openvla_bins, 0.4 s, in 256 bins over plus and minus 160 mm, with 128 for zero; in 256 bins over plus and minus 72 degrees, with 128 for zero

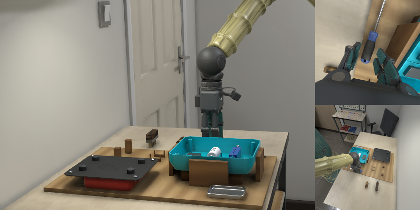R 167 97 1555, 4 98 20, -32 21 -92, 46. Base. Camera 1339, -4 -98 -20

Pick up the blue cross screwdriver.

129 153 133 128 128 128 105 128 128 128
